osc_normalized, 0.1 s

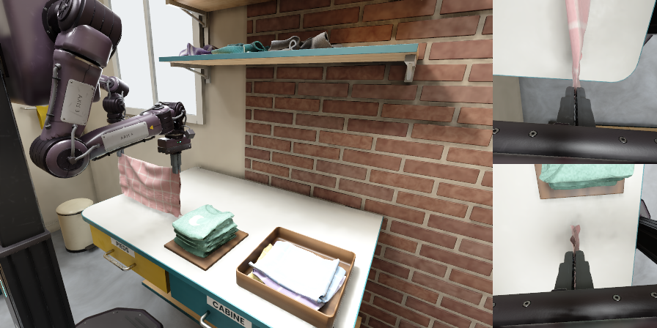R 316 -178 218, -2 0 -100, -100 0 2, 2. L 314 182 216, -2 0 -100, -100 0 2, 2. Base. Camera -250 -861 530, 79 53 -32, 56 -83 1

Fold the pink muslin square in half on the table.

[0.000, 0.000, 0.000, 0.000, 0.000, 0.000, 1.00, 0.000, 0.000, 0.000, 0.000, 0.000, 0.000, 1.00, 0.000, 0.000, 0.000]
